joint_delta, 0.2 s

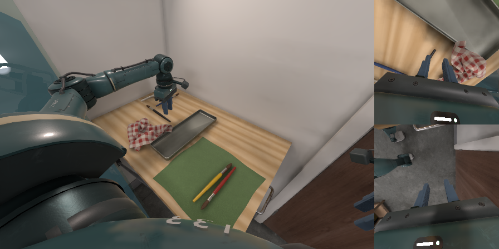R joints 70 46 -67 111 80 -103 -28, 427 -196 936, 0 -1 -100, 100 -2 0, 36. L joints 67 67 -65 80 81 -93 -65, 478 465 905, -1 -1 -100, -97 -24 1, 29. Torso joints 375. Base. Head 38 42. Camera 95 52 1310, 59 46 -67, 62 -79 0

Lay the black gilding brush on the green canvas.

L510487503403488505323500 B500500500
